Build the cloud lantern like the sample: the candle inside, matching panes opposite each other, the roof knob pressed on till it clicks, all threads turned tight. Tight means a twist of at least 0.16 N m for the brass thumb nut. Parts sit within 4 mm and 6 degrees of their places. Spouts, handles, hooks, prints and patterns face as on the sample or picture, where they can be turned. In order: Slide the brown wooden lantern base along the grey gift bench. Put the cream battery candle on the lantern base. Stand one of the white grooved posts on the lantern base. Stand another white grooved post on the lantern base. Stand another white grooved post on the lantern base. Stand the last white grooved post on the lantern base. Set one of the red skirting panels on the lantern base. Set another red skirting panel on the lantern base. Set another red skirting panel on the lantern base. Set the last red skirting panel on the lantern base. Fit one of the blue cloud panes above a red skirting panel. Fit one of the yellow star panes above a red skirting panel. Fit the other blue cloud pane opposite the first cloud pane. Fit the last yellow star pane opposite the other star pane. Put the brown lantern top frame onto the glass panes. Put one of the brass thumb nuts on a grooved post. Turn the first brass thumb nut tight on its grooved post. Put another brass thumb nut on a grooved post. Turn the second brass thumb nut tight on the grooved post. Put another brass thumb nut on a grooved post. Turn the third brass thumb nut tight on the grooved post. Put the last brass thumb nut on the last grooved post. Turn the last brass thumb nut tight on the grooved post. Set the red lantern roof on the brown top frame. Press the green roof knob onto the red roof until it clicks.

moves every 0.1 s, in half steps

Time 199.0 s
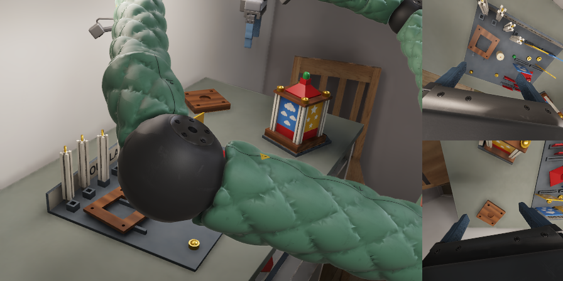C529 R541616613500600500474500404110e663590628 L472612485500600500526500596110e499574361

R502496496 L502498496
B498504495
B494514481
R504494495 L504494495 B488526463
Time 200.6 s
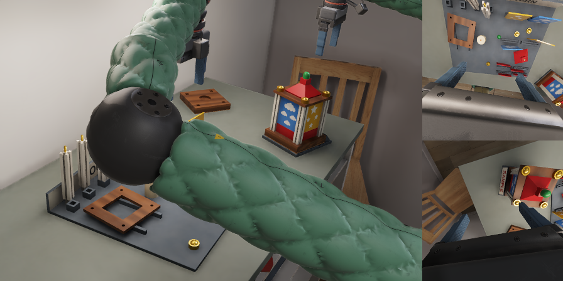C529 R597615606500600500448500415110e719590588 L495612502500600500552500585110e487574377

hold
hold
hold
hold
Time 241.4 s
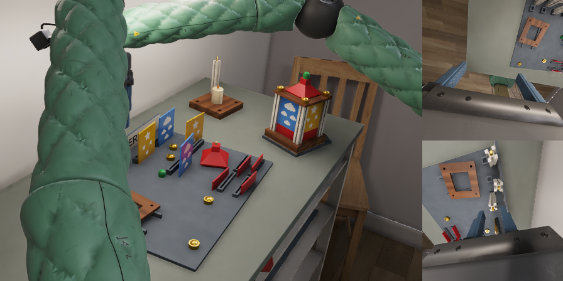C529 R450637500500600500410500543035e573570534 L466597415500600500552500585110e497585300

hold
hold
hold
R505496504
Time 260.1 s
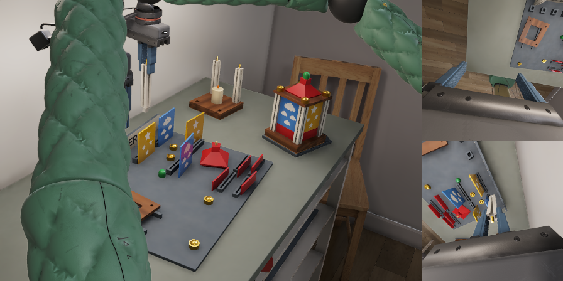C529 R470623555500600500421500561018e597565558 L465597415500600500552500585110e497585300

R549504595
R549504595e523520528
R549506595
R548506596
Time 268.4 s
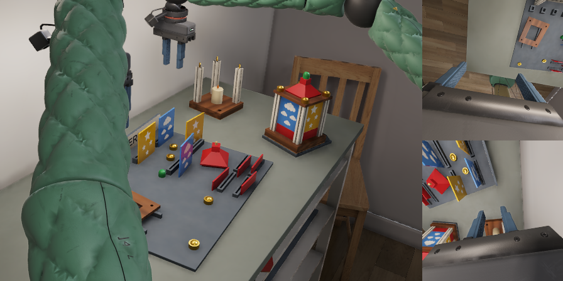C529 R483629581501600500414501551035e611571571 L465597415500600500552500585110e497585300

R456486399500492500500e436500459
R455488402498492501500e435502457
R455490402498494501500
R455492402501494502500
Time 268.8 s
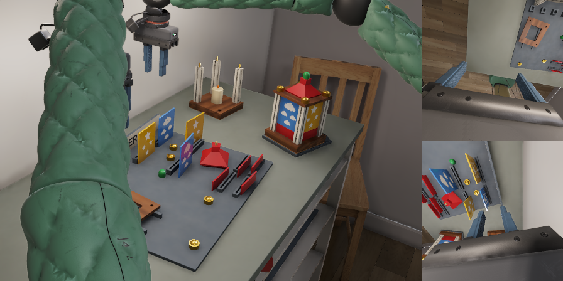C529 R472627559501600500412501547035e601568563 L465597414500600500552500585110e497585300

R454492400501492502500
R456492399498492501500e430508443
R456492399498494501500
R455492398500494500500
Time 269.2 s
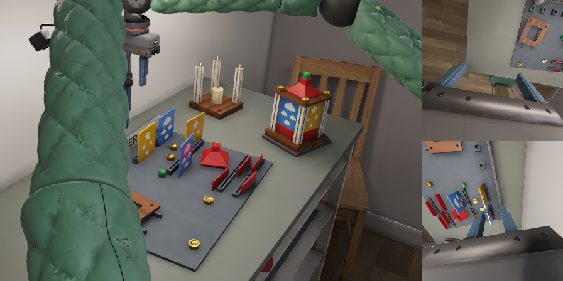C529 R461625534501600500409500541035e587567550 L465597414500600500552500585110e497585300

R456494399500494500500
R456496399500492500500
R457498404498492501500e430518429
R457500404498494501500
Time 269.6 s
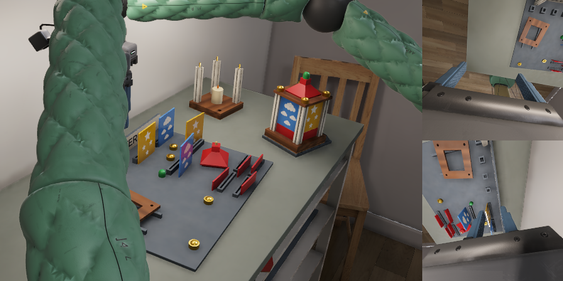C529 R451625515501600500407501537035e579567540 L465597415500600500552500585110e497585300

R457502401501494502500
R457506401501492502500
R458508403498492501500
R458514405498494501500
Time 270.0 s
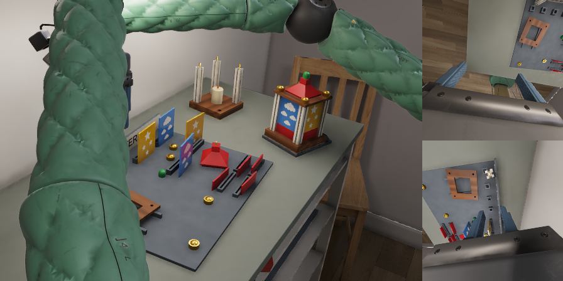C529 R441627493500600500405500532035e567570525 L465597414500600500552500585110e497585300

R461520413500494500500e437540407
R471530428501494502500
R481532450501496502500
R493530478
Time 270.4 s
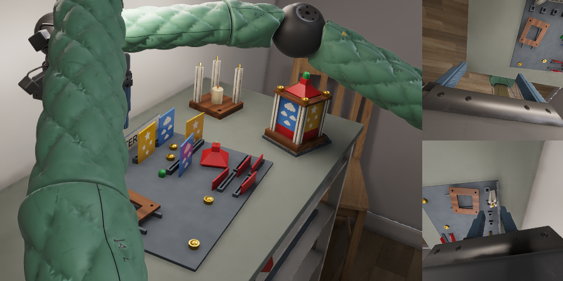C529 R434635479501600500404500528035e559575513 L465597414500600500552500585110e496585300

R501520494498498501500
R504510502
hold
hold
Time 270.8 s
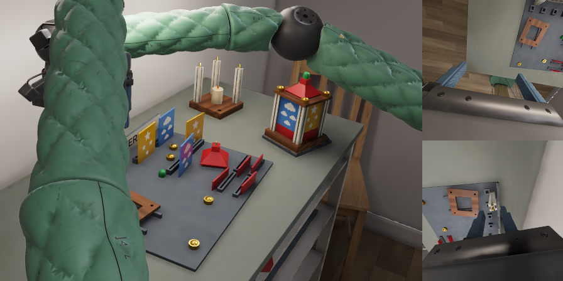C529 R434637479500600500404500528035e558577513 L465597415500600500552500585110e496585300

hold
hold
hold
R505496504
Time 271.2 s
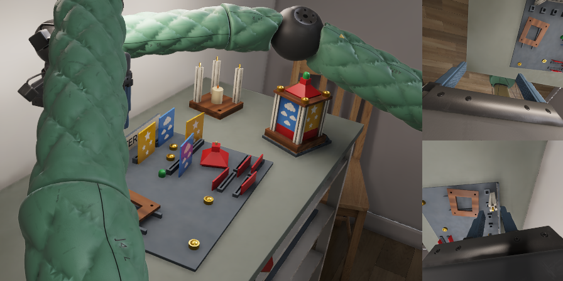C529 R434637479500600500404500528035e558577513 L465597414500600500552500585110e496585300

hold
hold
R503496501
hold
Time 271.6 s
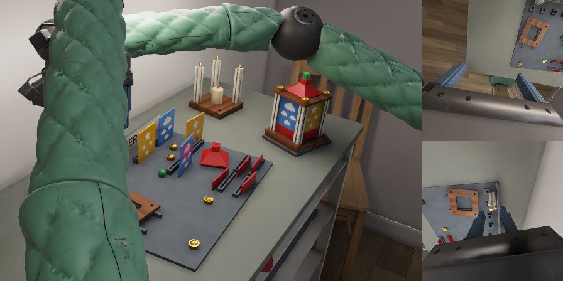C529 R434637479500600500404500528035e558576513 L465597414500600500552500585110e496585300

hold
R506506501
R506518501
R504536502
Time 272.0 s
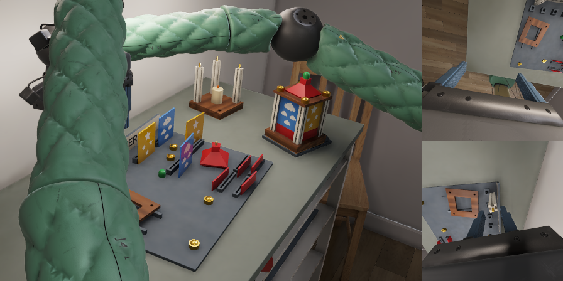C529 R434640479500600500404500528035e558577514 L465597415500600500552500585110e496585300

R503546501500498500500
R503540501
R504526499
R504510499
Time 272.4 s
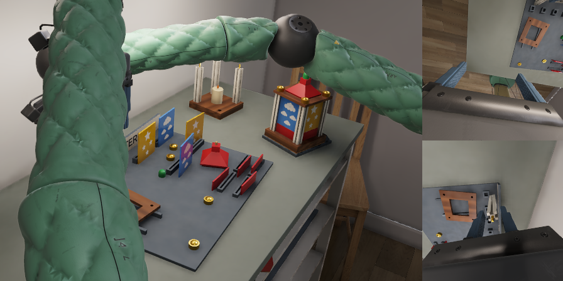C529 R434648479500600500404500527035e557581515 L465597415500600500552500585110e496585300

hold
hold
R504496502500500500465
hold
hold
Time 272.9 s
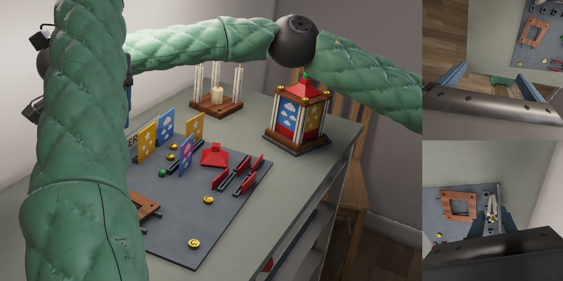C529 R434648479500600500404501527035e557582515 L465597415500600500552500585110e496585300

hold
hold
R503496501
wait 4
R504496499
hold
hold
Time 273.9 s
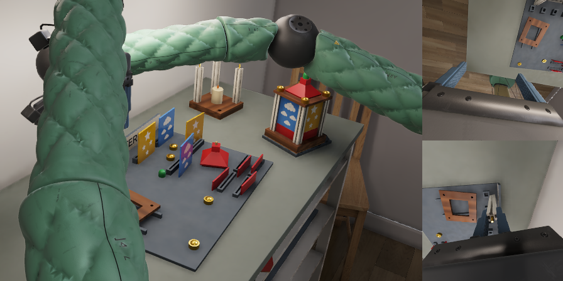C529 R434648479500600500404500527018e557582515 L465597415500600500552500585110e496585300

hold
R503486501
R503474501
R506452501
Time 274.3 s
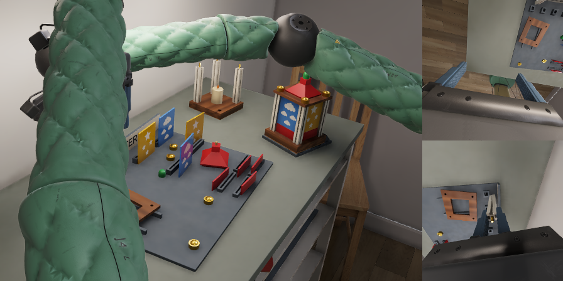C529 R434645479500600500404501527018e557581514 L465597415500600500552500585110e496585300

R509430503
R523418513501502502500e506474491
R541422525500504500500e517468510
R560434542500506500500e533468538
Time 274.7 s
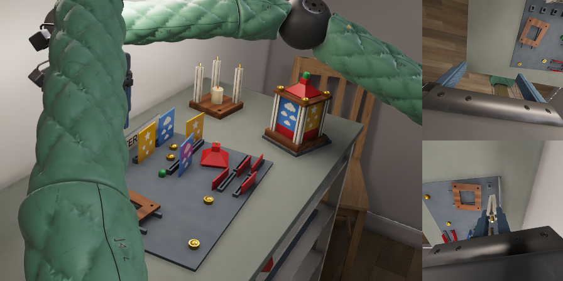C529 R440629483500600500404500529018e562571517 L465597414500600500552500585110e496585300

R573452554500508500500e545472559
R581466566500508500500e552476569
R581476570499506498500e553484568
R580482576499506498500e555490567
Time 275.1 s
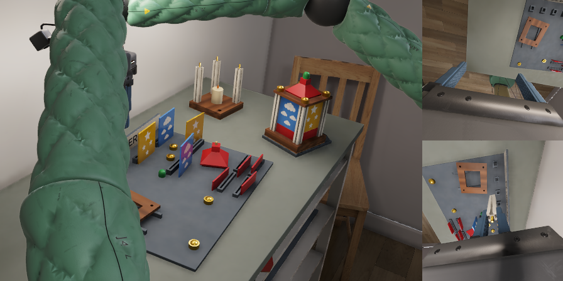C529 R457623497500600500406500534018e577562534 L466597415500600500552500585110e496585300

R574486578499506498500e553498563
R570488583500508500500e553500561
R567492585500508500500e551504557
R565494589499508498500e549508554
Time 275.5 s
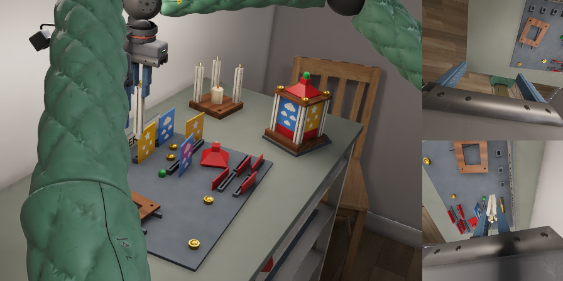C529 R472621515500600500408500539018e592559550 L465597415500600500552500585110e497585300

R563496590499506498500e549510551
R560500592500506500500e547514548
R554500591500508500500e544516543
R555500596500508500500e542518541
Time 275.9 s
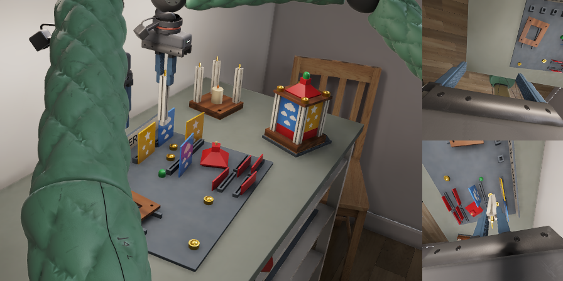C529 R484621535500600499410500544018e607559562 L465597415500600500552500585110e497585300

R552500595502506499500e540520538
R551504596502506499500e538522535
R551506596500508500500e537522533
R549506597500508500500e536524531
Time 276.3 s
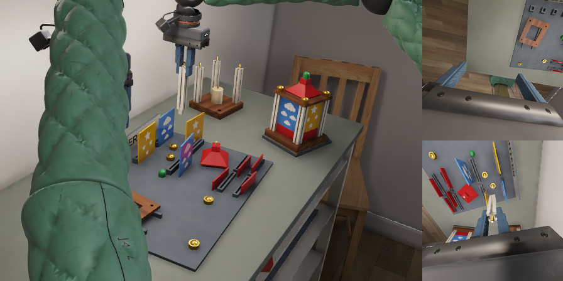C529 R494623557500600500413500549018e620561571 L465597415500600500552500585110e497585300

R548506596500506500500e532524529
R549510597500506500500e531524528
R550512599500508500500
R547512594500508500500
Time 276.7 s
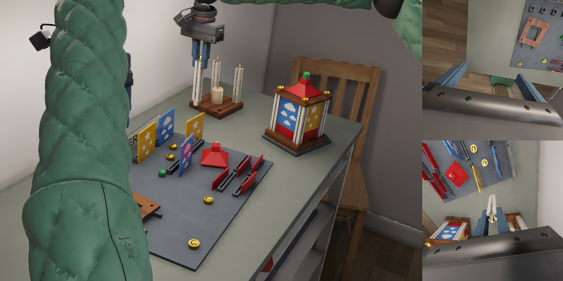C529 R504626578500600499415500553018e631565578 L466597415500600500552500585110e497585300

R548516593502506499500
R550518592502506499500e523526520
R552520595500508500500e525524519
R553526589501508502500e525528519
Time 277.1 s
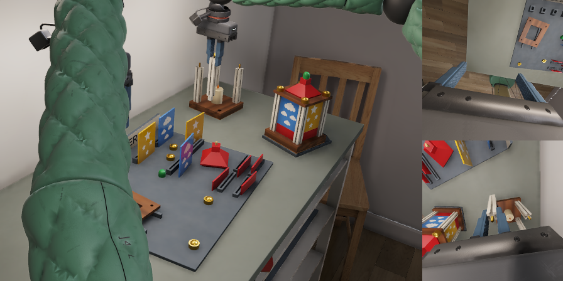C529 R515630598500600500418500558018e641570584 L465597415500600500552500585110e497585300

R548534578501506502500e520532518
R540540562500506500500
R528540541
R515532519502502499500
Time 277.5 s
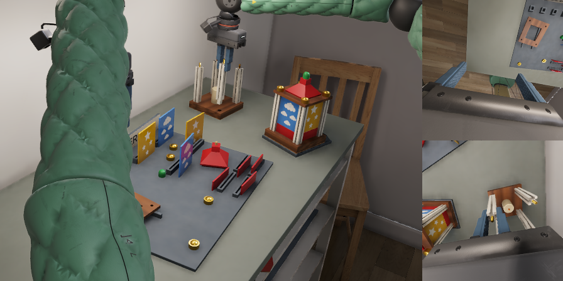C529 R522640611500600500420500561018e647575587 L466597415500600500552500585110e497585300

R506522506
R502508499
hold
hold
hold
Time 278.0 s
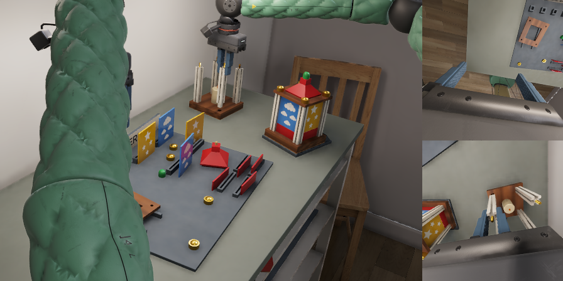C529 R522642611500600500421500561018e648577588 L466597415500600500552500585110e497585300

hold
hold
R501498497
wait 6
R503502498
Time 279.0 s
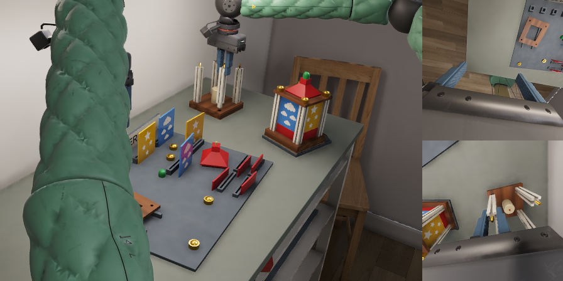C529 R522642611500600500421500561018e648577588 L466597415500600500552500585110e497585300

R503508498
R504512499
R503512501
R502512499
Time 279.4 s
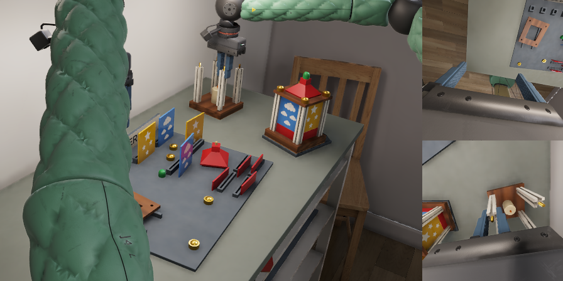C529 R522645611500600500421500561018e648578588 L466597415500600500552500585110e497585300

R502508499
R502508499
R502508499498500501500
hold
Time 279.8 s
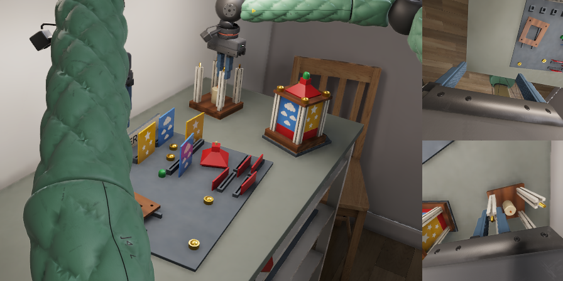C529 R522645611500600501421500561018e648578589 L466597415500600500552500585110e497585300

hold
R502514499
R502520499
R503528501
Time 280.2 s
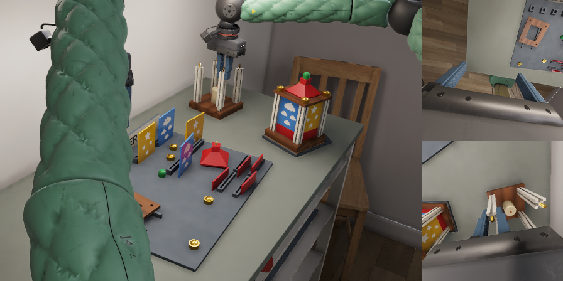C529 R522646611500600501421500561018e647579589 L466597415500600500552500585110e496585300

R503538501497500499500
R501544502e478518500
R501550502
R503548501
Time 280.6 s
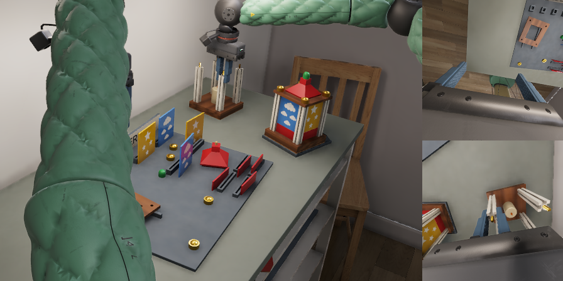C529 R522649611501600500421500561018e646579589 L466597414500600500552500585110e496585300

R504544499
hold
hold
hold
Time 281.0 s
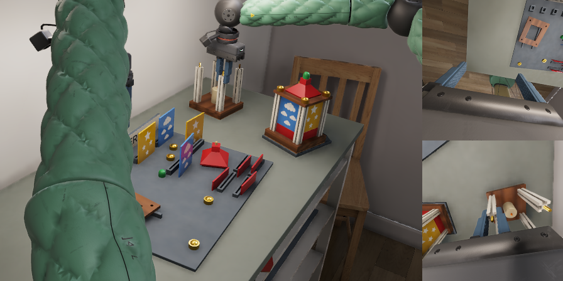C529 R522649611500600501421500561018e646580589 L466597414500600500552500585110e496585301

R504522499
R504502499497500499514
R504498499
R505496497
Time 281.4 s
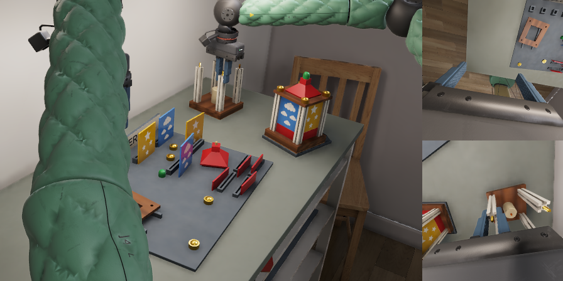C529 R522649611501600499421501561024e646580589 L465598415500600500552500585110e496586300

R505496497
hold
hold
hold
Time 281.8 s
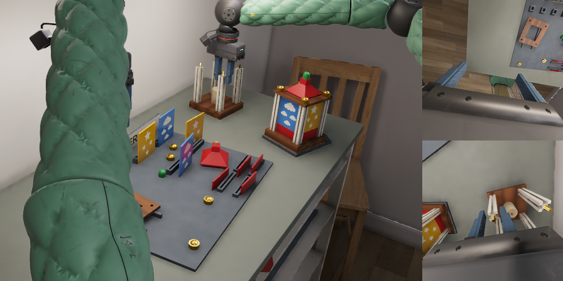C529 R522649611500600499421501561032e647580589 L466597415500600500552500585110e497585300

hold
hold
hold
R503486498
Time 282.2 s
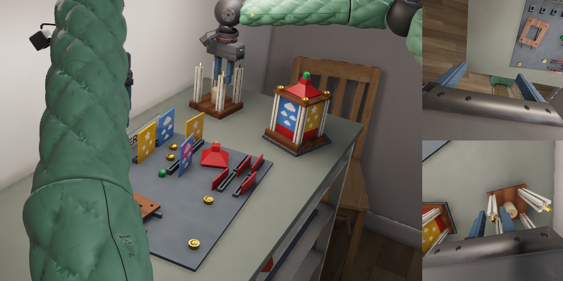C529 R522649611501600499421501561032e647580589 L465597415500600500552500585110e497585300

R503472498
R501450497
R500432493e481478486
R502416477500498500500e484468484
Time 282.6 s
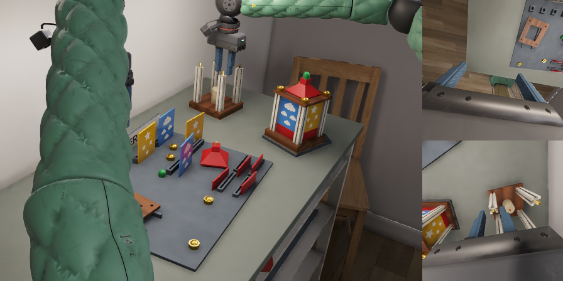C529 R522639610500600499421501561032e648576588 L466597415500600500552500585110e497585300

R502412460500498500490e487468485
R502428436500498500500e485472486
R501448415500496500500e488476486
R500470401500496500500e485480488
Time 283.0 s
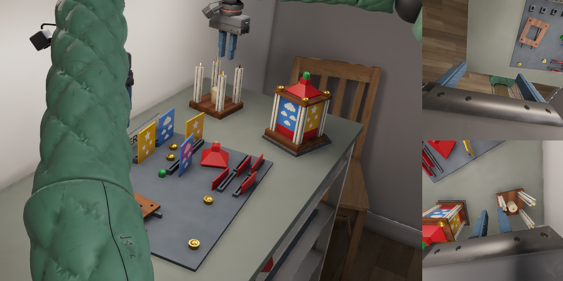C529 R522624597500600499419500559022e649568585 L466597415500600500552500585110e497585300

R501488398500496500500e483486490
R500502396500496500500e479490490
R499510392e474492491
R500518393500498500500e473496492
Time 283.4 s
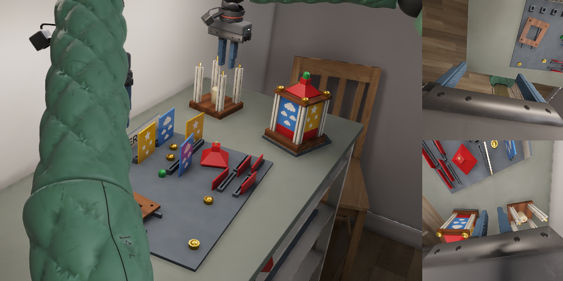C529 R522624574500600500418500557022e649564583 L465597415500600500552500585110e497585300

R501524395498496501500e467498491
R501528398498496501500e464498490
R501532398500496500500e459500489
R500538401499496498500e456502489
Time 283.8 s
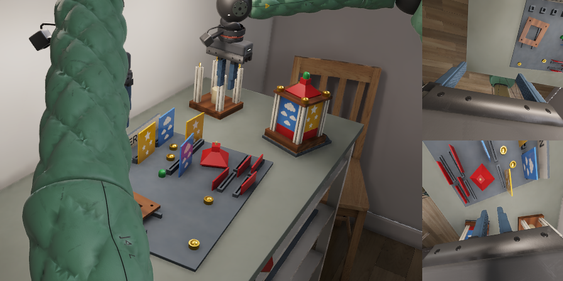C529 R521631551500600501416500555022e644562581 L465597415500600500552500585110e497585300

R501542405497496499500e453504488
R502546402498496501500e449504486
R503548408e448508487
R502554410500498500500e442510486
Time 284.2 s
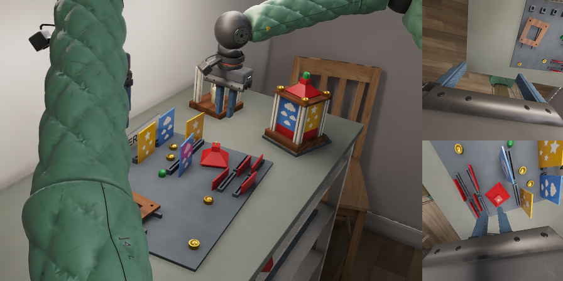C529 R521641530500600500415500553022e636561578 L465597414500600500552500585110e497585300

R501560415500496500500e438514484
R501570422498496501500e438520484
R503574433498496501500e441526487
R504572452e446530491
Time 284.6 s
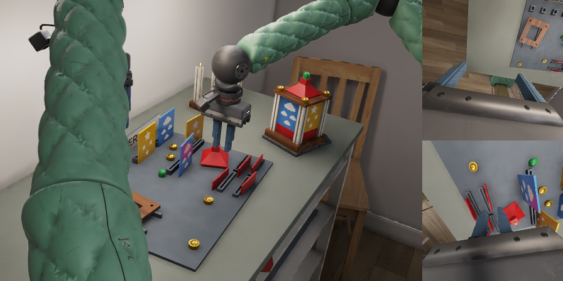C529 R521656513500600500414500550022e625564575 L465597414500600500552500585110e497585300

R503564469500498500500e452532494
R503548483e467528498
R502528496e478522500
R503510501e486514500
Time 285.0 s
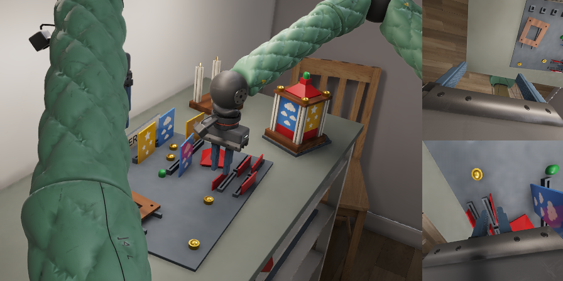C529 R521667508500600500413500550022e620568574 L465597415500600500552500585110e497585300

Re490510500
R503498501
hold
hold
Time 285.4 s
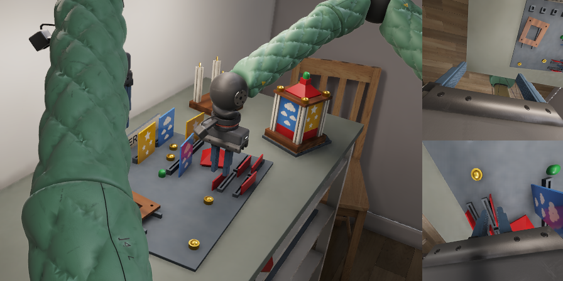C529 R521668508500600500413500550022e619568574 L465597415500600500552500585110e497585300

hold
R504498502
hold
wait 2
R503502501
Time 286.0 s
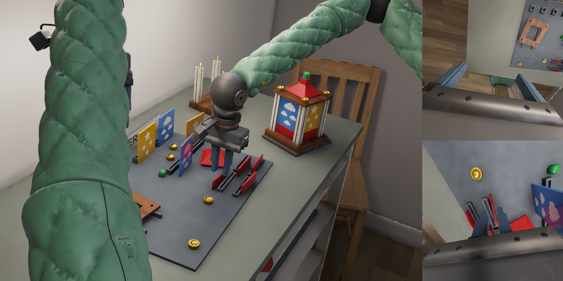C529 R521668508500600500413500550022e620568574 L465597415500600500552500585110e497585300

R503508501
R503518501
R503522501
R501520502
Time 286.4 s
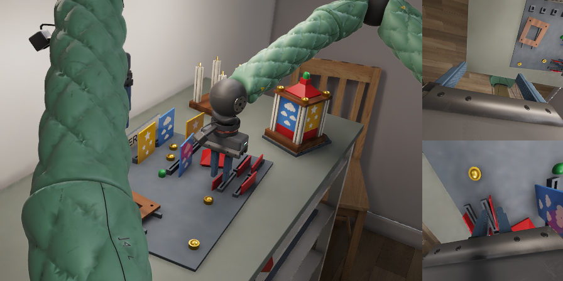C529 R521673508500600500413500550022e618570575 L465597415500600500552500585110e497585300

R501512502
hold
hold
R503496501498500501478
